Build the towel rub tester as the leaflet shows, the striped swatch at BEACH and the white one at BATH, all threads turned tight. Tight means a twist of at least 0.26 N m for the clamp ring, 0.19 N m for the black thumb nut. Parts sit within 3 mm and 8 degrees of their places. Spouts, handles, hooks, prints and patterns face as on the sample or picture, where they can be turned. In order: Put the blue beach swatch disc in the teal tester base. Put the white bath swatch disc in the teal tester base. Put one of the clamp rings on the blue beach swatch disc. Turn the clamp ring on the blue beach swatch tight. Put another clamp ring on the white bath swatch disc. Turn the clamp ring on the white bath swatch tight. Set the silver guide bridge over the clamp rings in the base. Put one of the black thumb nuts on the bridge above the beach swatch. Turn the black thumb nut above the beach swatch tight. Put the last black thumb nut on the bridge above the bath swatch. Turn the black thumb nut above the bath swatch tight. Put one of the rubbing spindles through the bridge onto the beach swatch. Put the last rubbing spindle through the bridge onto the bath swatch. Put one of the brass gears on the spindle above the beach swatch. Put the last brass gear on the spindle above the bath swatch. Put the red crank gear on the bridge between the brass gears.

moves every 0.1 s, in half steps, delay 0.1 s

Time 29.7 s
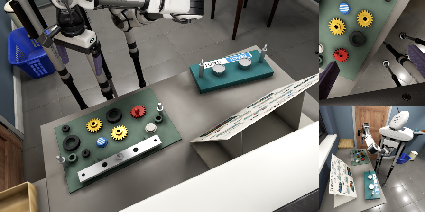C553 R438621387485599493409489539110e523597423

hold
R500494500
R500482500e500482500
R500464500e500464500
R500450500e500452500
R500446500e497450501
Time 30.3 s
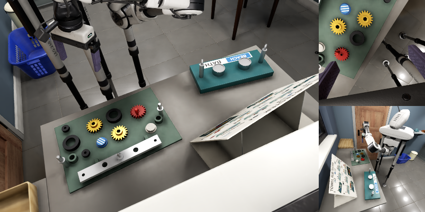C553 R438616387485599493409489539110e522594423

R500452500e499454502
R500458500e500458500
R500470500e503464499
R500484500e504478498
hold
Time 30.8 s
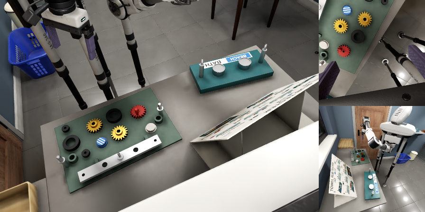C553 R438605387486599493409489539110e522582423

hold
hold
hold
R496504485494492505500
R492510466486482510500
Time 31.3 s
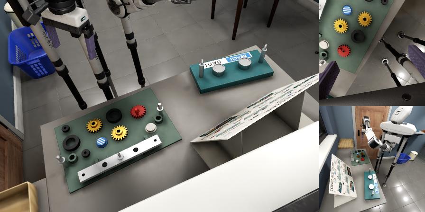C553 R437605387485599493408489539110e523581423

R488518443474472509500e510506507
R486522428462464506460e503518492
R489522424458462498460e491514482
R493520429460462492460e478506473
R496514446469470489500e474492477
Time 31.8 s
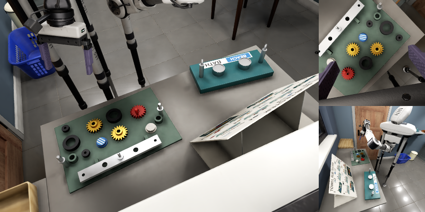C553 R435610371488592462401493515110e523584422

R498508464479480488460
R500502483490490493465
R499500494497496498500
hold
R500500500
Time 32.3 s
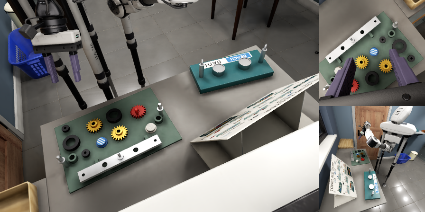C553 R434611364499587450400500502054e519581419

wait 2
R501518498
R503540495
R505566489
R506588487
R507606486498500499500e515548489
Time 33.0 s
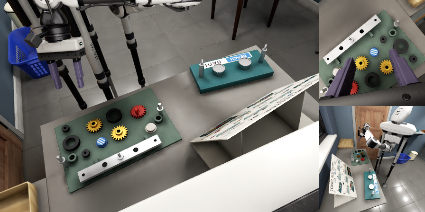C553 R435619363499587450400500502054e520584418

R509614484e513554487
R509618484e512558486
R510618485e510552490
R509608487e507550490
R508594488
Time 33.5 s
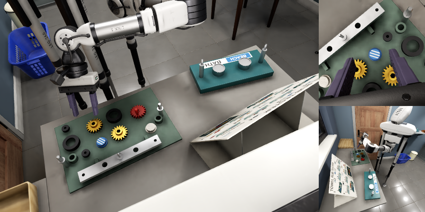C553 R437648359499586450400500503054e523598415

R506570492
R503546495498500499500
R502522497
hold
R500500500
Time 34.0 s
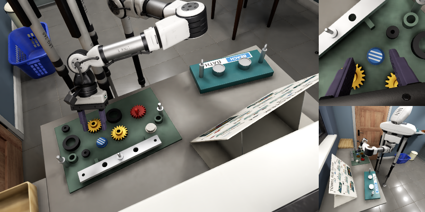C553 R438664357499586449400500503054e524606414

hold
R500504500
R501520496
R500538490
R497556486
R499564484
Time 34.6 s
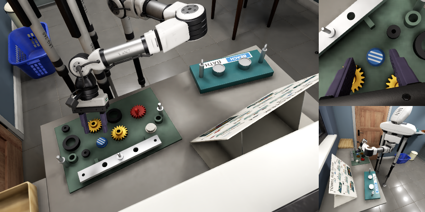C553 R438668356499586449400500502054e524608413

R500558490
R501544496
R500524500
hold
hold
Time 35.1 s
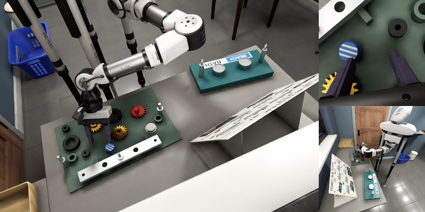C553 R438681354499586449400500502054e523615411

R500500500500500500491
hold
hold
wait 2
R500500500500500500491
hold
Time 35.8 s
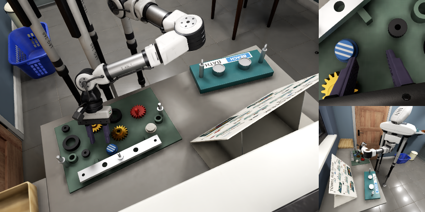C553 R437681354499586449400500503045e523615411

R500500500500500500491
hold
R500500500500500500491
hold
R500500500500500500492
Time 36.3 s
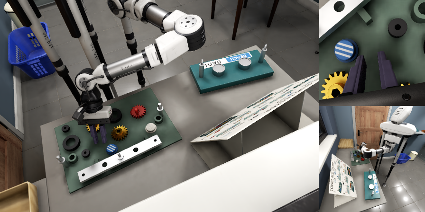C553 R437681354499586449400500503018e523615411

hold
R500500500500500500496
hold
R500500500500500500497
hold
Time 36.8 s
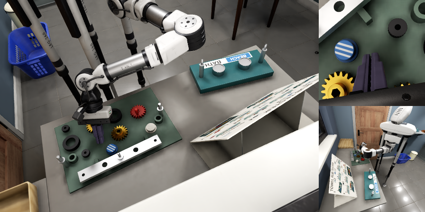C553 R437681354499586449400500503002e523615411

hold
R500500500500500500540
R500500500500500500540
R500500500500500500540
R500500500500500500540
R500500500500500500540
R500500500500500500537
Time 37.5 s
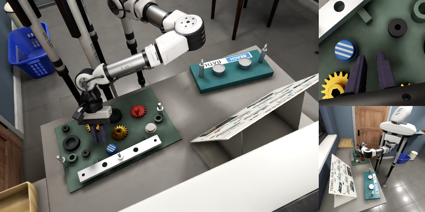C553 R437681354499586449400500503025e523615411

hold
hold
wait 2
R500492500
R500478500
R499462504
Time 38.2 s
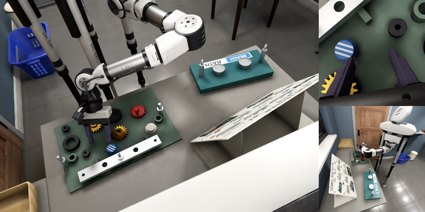C553 R437680354499586449400500503055e523615411

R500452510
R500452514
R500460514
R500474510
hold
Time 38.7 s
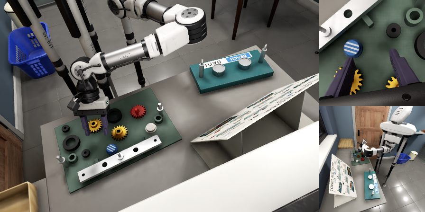C553 R438670357499586449400500503055e524609413

hold
hold
R515500489500494500500
R533502477500490500500
R548506465500488500500
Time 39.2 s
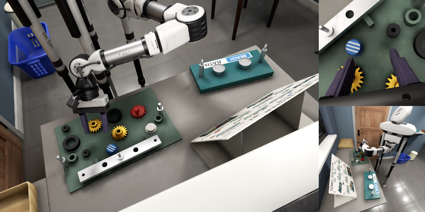C553 R439668357500586449400500501055e524609413

R550516462498488499500
R534536465
R515554471
R504554483e497524493
R502544494e495518494
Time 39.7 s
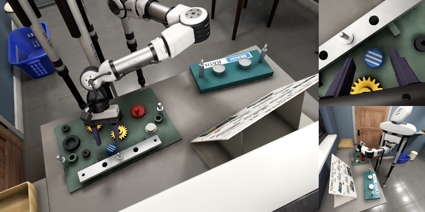C553 R448675348504586449400500494055e527613415

R501524498
hold
hold
R499500502500500500491
hold
